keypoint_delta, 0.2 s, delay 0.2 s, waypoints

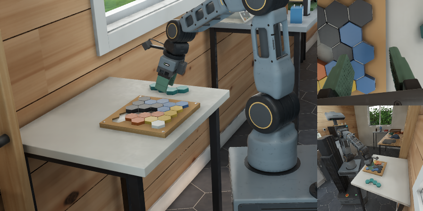R -23 576 1607, -33 94 12, 37 1 93, 53. Camera 654, -3 37 93, 100 7 0

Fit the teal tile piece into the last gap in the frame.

R560507595502500501501499501
